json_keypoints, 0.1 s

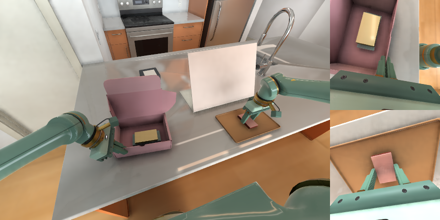R 374 -551 22, 0 0 -100, -1 100 0, 49. L 385 55 55, -7 -49 -87, -99 14 0, 3. Base. Camera 125 -25 521, 65 -22 -73, -32 -95 0
{"right": {"points": [374.4, -550.1, 142.2, 374.3, -585.1, 22.3, 373.6, -516.1, 22.0]}, "left": {"points": [393.7, 114.5, 159.1, 373.8, 56.9, 55.1, 396.2, 53.7, 55.1]}, "base": [0.0, 0.0, 0.000]}

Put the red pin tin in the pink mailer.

{"right": {"points": [374.6, -548.6, 149.5, 373.8, -578.7, 29.6, 374.5, -519.6, 29.4]}, "left": {"points": [393.6, 114.7, 159.3, 375.1, 56.8, 55.3, 394.9, 54.0, 55.3]}}
